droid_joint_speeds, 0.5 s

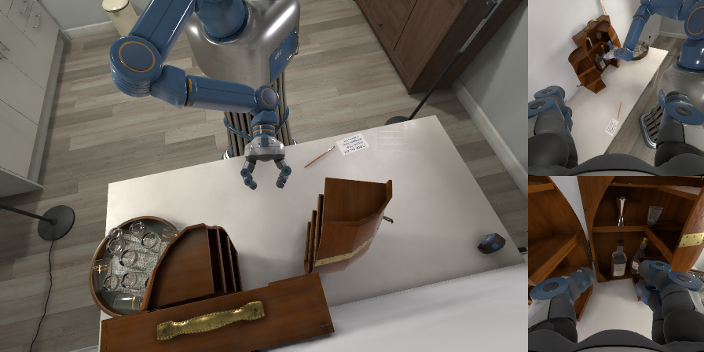R joints 80 69 51 125 2 -92 32, 428 -496 384, 54 -78 -31, -82 -57 0, 50, tips 0 -37 116, 15 35 118, -15 36 117. L joints -6 5 -12 111 42 76 -33, 382 96 717, -3 -87 -50, -98 12 -16, 115, tips 0 72 116, 15 -71 117, -15 -71 117. Torso joints 472. Camera 599 -697 994, -27 31 -91, 83 55 -6

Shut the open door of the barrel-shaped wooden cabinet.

[-0.06, 0.03, 0.02, 0.03, 0.07, -0.12, -0.02, 0.56, 0.000, 0.000, 0.000, 0.000, 0.000, 0.000, 0.000, 0.000, 0.000, 0.00, 0.00, 0.00, -0.01, 0.00, 0.00, 0.01, 0.00, 0.000, 0.000, 0.000, 0.000, 0.000, 0.000, 0.000, 0.000, 0.000, -0.002]
